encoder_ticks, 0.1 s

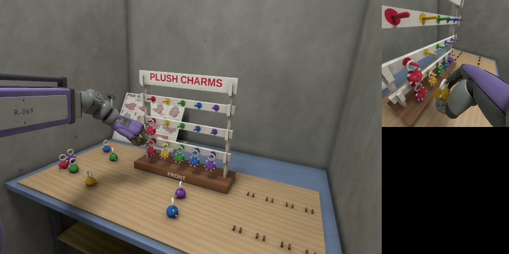R joints -18 82 21 -45 -61 119, 666 82 186, 51 14 -85, 26 -96 0, 31, tips 15 22 122, 24 68 123, 6 68 123, -8 29 65, -17 31 57. Torso joints 695. Base. Camera 16 -500 515, 84 46 -30, 49 -87 4
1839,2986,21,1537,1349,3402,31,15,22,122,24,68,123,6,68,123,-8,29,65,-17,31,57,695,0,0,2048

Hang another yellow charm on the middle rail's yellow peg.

1898,3015,33,1564,1363,3335,17,16,34,118,23,63,122,6,62,121,-8,29,64,-16,31,58,695,0,0,2048
